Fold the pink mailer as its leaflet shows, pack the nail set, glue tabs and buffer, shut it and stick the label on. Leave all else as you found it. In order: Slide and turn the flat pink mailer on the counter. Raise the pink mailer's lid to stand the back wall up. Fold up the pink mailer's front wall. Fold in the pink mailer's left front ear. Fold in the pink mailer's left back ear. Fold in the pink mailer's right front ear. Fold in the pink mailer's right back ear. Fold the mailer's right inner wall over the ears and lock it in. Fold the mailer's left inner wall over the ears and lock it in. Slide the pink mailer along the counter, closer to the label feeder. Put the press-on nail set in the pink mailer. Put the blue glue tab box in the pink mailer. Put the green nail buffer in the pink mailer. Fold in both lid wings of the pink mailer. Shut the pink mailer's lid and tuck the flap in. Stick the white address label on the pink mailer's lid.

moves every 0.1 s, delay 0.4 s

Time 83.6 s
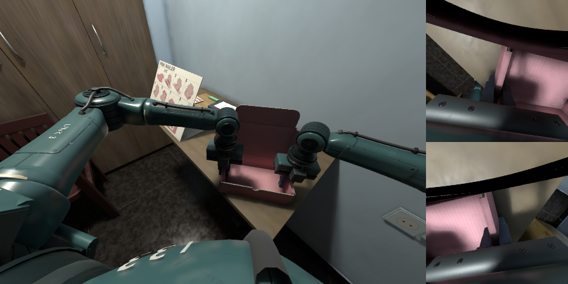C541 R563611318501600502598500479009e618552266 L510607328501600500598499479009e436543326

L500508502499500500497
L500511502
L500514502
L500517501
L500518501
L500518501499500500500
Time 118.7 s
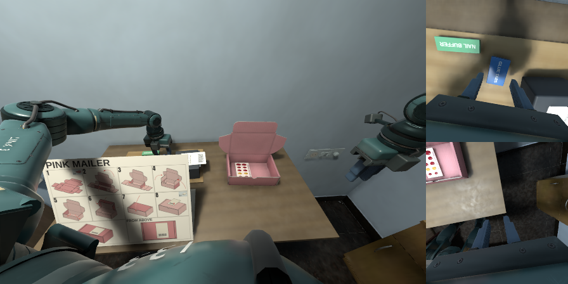C541 R602586307500600500600500507029e632541239 L438636372500600499600500493058e407547314

hold
L500501500500500500492
hold
hold
hold
L500501500500500499491
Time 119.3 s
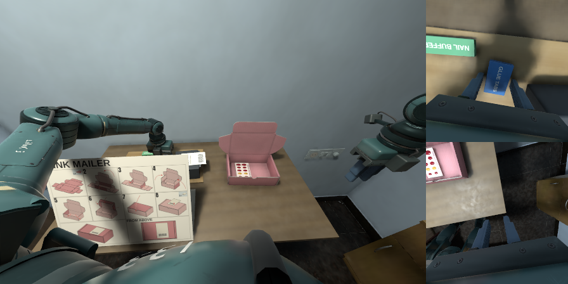C541 R602586307500600500600500507029e632541239 L438642372500600500600500493058e409549315

hold
hold
hold
L501501500500500500496
hold
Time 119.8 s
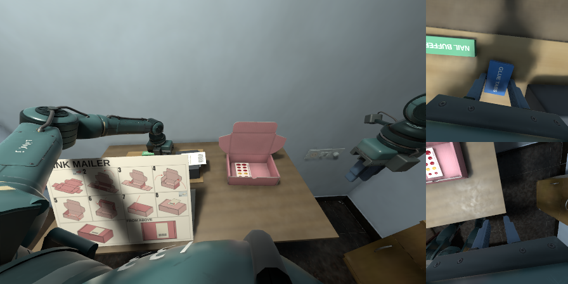C541 R602586307500600500600500507029e632541239 L438642372500600500600500493044e408549315

L501499500
L500486500
L500470500
L500456500
L502450499
L513455498e496480497
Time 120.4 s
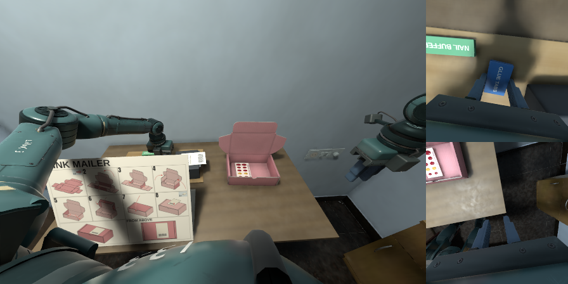C541 R602586307500600500600500507029e632541239 L438640372500600500600500493044e408548314

L526466495e505483503
L540480493e515487509
L549492491499499500500
L554497490
L554497490500499500500
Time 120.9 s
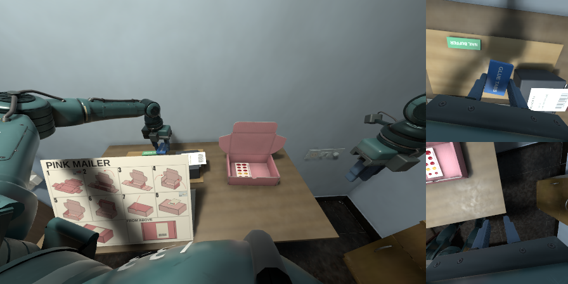C541 R602586307500600500600500507029e632541239 L444617371500600501600500493044e404538312

L553497490500499500500
L554497491e534496513
L554498490500499499500
L553499490500498500500
L552502488
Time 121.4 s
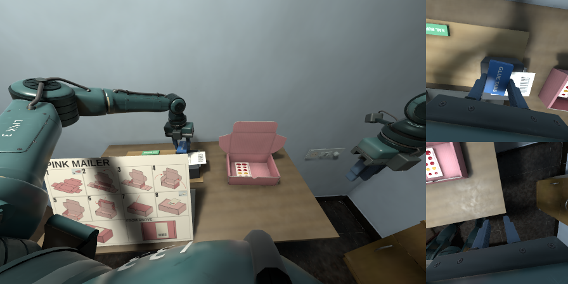C541 R602585307500600500600500507029e632541239 L472613366500600500600500495044e418535320

L553504488e542504507
L553506488500499499500e542503504
L552508487e544505502
L552510489
L552511492501499500500
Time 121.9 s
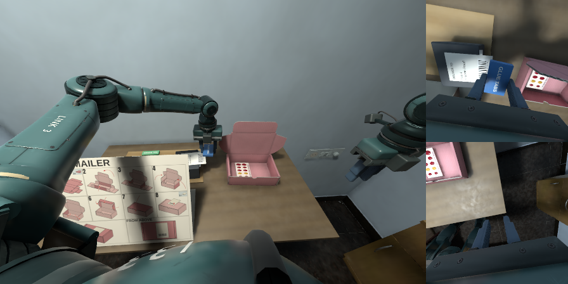C541 R602586307500600500600500507029e632541239 L501614360499600500600501497044e440536325

L549513495
L543513499
L528509501500500499500
L514504501
hold
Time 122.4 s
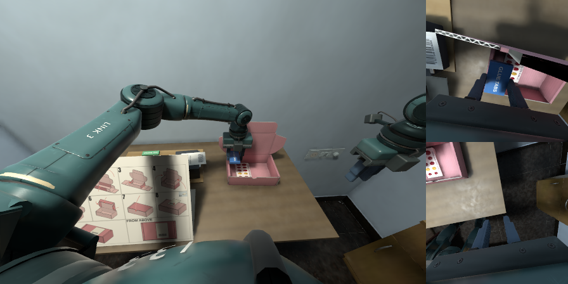C541 R602586307500600500600500507029e632541239 L529620355499600500600501499044e465542324

hold
hold
L500500500
L500503500
L499517501
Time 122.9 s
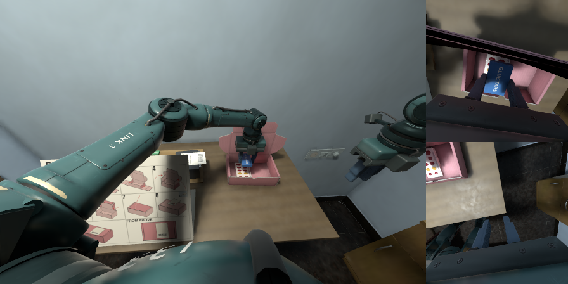C541 R602586307500600500600500507029e632541239 L537622356500600500600500499044e474547321

L498531502
L499536502e510520494
L500532501
L500523500
L500514499500500500511
L500506500
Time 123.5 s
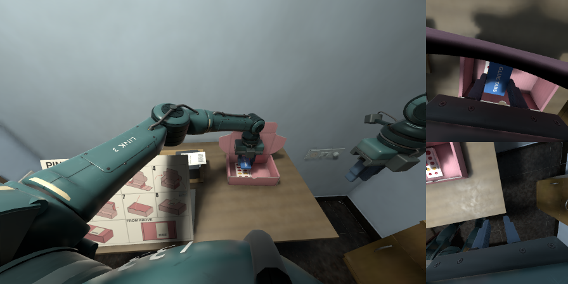C541 R602586307500600500600500507029e632541239 L537631356500600500600500499044e477553319

hold
hold
hold
hold
L500479500
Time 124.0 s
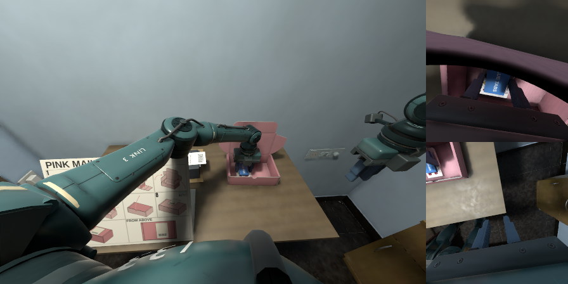C541 R602586307500600500600500507029e632541239 L537640356500600500600500499055e479557317

L499457500
L492449501e480465513
L483455499500500500500e473464512
L468468499
L456481499500502500496
L451489504500508500500
L453493509500514500494
